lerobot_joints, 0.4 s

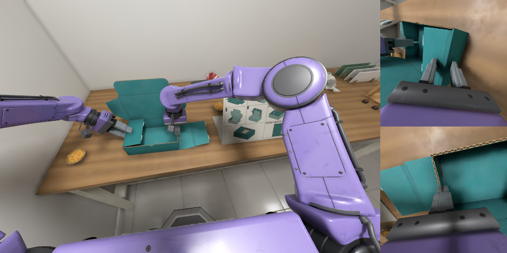R joints 124 2 49 84 -26 -73 78, 500 14 46, 0 0 -100, 0 100 0, 2. L joints 144 33 3 97 31 -68 -4, 499 243 75, -3 -66 -75, -1 75 -66, 35. Torso joints 673. Base. Camera 124 -7 543, 62 -7 -78, -11 -99 0
{"right_j1.pos": 123.8, "right_j2.pos": 2.0, "right_j3.pos": 49.0, "right_j4.pos": 84.2, "right_j5.pos": -25.9, "right_j6.pos": -72.9, "right_j7.pos": 77.8, "right_grip.pos": 3, "left_j1.pos": 144.2, "left_j2.pos": 33.4, "left_j3.pos": 3.4, "left_j4.pos": 97.5, "left_j5.pos": 31.0, "left_j6.pos": -67.8, "left_j7.pos": -4.2, "left_grip.pos": 38, "t1.pos": 672.8, "forward.pos": 0.0, "left.pos": 0.0, "turn_left.pos": 0.0}

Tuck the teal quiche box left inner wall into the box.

{"right_j1.pos": 123.3, "right_j2.pos": 1.6, "right_j3.pos": 48.9, "right_j4.pos": 83.7, "right_j5.pos": -26.0, "right_j6.pos": -72.8, "right_j7.pos": 77.7, "right_grip.pos": 0, "left_j1.pos": 149.0, "left_j2.pos": 6.6, "left_j3.pos": -0.4, "left_j4.pos": 104.2, "left_j5.pos": 21.3, "left_j6.pos": -53.3, "left_j7.pos": 6.5, "left_grip.pos": 24, "t1.pos": 672.2, "forward.pos": 0.0, "left.pos": 0.0, "turn_left.pos": 0.0}
